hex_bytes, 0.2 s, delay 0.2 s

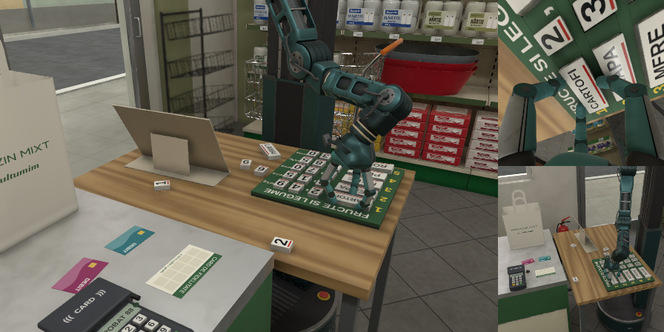R 237 470 836, 0 100 0, 100 0 3, 53, tips 0 -34 152, 31 18 153, -30 17 152. Base. Camera 500, 0 42 91, 100 0 0

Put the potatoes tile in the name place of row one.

7FF7F88008008008009FA8008008008568388127EB80B7FE800800800
